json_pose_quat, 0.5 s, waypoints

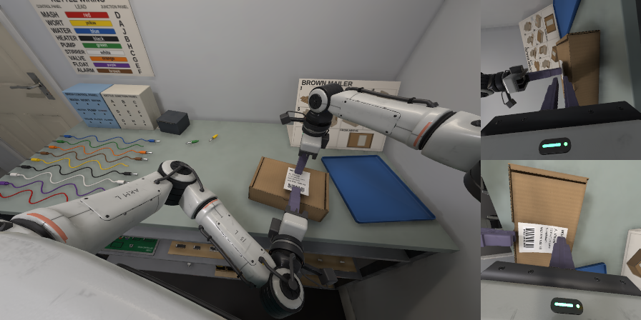R 578 -34 88, 0 0 -100, 100 -2 0, 0. L 460 -31 103, 98 -3 -21, -21 0 -98, 13. Base. Head 20 45. Camera 145 28 521, 67 24 -71, 34 -94 0
{"right": {"position": [0.578, -0.034, 0.088], "rotation": [0.002, 0.714, 0.700, 0.000], "gripper": 0.000}, "left": {"position": [0.460, -0.031, 0.103], "rotation": [0.435, -0.546, 0.556, -0.451], "gripper": 0.013}, "base": [0.000, 0.000, 0.000], "head": [0.347, 0.784]}

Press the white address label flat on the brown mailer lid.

{"right": {"position": [0.529, -0.033, 0.112], "gripper": 0.027}, "left": {"position": [0.443, 0.013, 0.119], "rotation": [0.436, -0.547, 0.555, -0.451], "gripper": 0.032}, "head": [0.344, 0.784]}
